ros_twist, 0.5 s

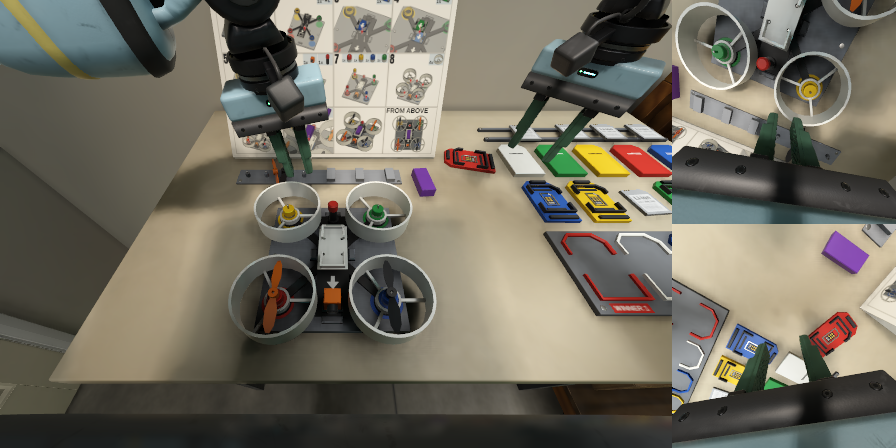R 553 -303 99, 0 1 -100, 70 71 1, 40. L 521 57 86, 2 -13 -99, -15 98 -13, 18. Base. Head 0 52. Camera 229 0 317, 62 0 -79, 0 -100 0

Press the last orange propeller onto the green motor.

right_twist: {linear: {x: 0.000, y: 0.000, z: 0.000}, angular: {x: 0.00, y: 0.00, z: 0.00}}
right_gripper: {position: 0.040}
left_twist: {linear: {x: 0.176, y: 0.122, z: -0.029}, angular: {x: -0.14, y: -0.02, z: 0.14}}
left_gripper: {position: 0.013}
cmd_vel: {linear: {x: 0.000, y: 0.000}, angular: {z: 0.000}}
head: {pan: 0.00, tilt: 0.00}
